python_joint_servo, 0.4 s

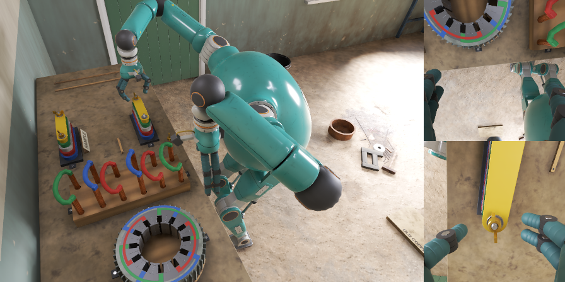R joints 135 81 -93 121 -70 83 -136, 432 -201 137, 0 0 -100, 93 37 0, 66, tips 0 -42 142, 12 41 143, -12 41 143. L joints 127 121 -56 130 -47 113 -41, 269 357 271, 0 0 -100, 0 -100 0, 126, tips 0 75 145, 12 -74 147, -12 -74 147. Torso joints 372. Base. Camera 391 832 846, -20 -69 -70, -97 25 3
right.servo_j([2.354, 1.412, -1.624, 2.116, -1.216, 1.450, -2.368])
right.gripper.move(0.066)
right.move_thumb(0.000, -0.042, 0.142)
right.move_index(0.012, 0.041, 0.143)
right.move_middle(-0.012, 0.041, 0.143)
left.servo_j([2.223, 2.111, -0.975, 2.274, -0.825, 1.978, -0.712])
left.gripper.move(0.126)
left.move_thumb(0.000, 0.075, 0.145)
left.move_index(0.012, -0.074, 0.147)
left.move_middle(-0.012, -0.074, 0.147)
torso.move(0.372)
base.move(0.000, 0.000, 0.000)

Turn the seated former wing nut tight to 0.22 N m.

right.servo_j([2.347, 1.409, -1.625, 2.115, -1.221, 1.446, -2.380])
right.gripper.move(0.056)
right.move_thumb(0.000, -0.037, 0.135)
right.move_index(0.012, 0.035, 0.135)
right.move_middle(-0.012, 0.036, 0.135)
